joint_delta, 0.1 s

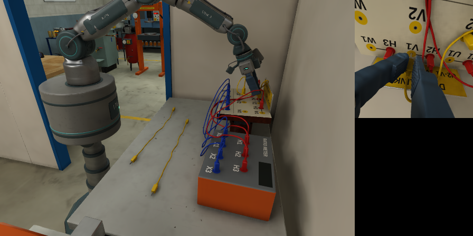R joints 10 54 67 -3 34 11, 816 -152 197, 41 -10 -91, 33 94 4, 11. Torso joints 310. Base. Camera 503 -1032 532, -2 89 -46, 100 1 -2

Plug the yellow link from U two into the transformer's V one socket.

R499511488497499502489 B500500500
